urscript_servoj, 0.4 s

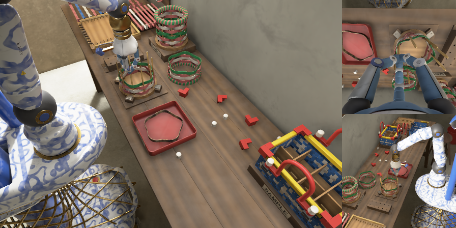R joints -18 4 0 121 0 55 -42, 389 107 164, 0 0 -100, 50 87 0, 0, tips 0 -4 146, 4 2 146, -3 3 146. Torso joints 476. Base. Camera 195 -593 757, 29 56 -77, 88 -48 -1
servoj([-0.3082, 0.0691, 0.0065, 2.1100, 0.0014, 0.9595, -0.7324])
rq_move(255)
set_thumb([0.000, -0.004, 0.146])
set_index([0.004, 0.002, 0.146])
set_middle([-0.003, 0.003, 0.146])
set_torso([0.476])
set_base([0.000, 0.000, 0.0000])

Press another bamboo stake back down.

servoj([-0.3076, 0.0529, 0.0077, 2.0961, 0.0010, 0.9939, -0.7315])
set_thumb([0.000, -0.001, 0.144])
set_index([-0.003, -0.002, 0.142])
set_middle([0.004, -0.002, 0.142])
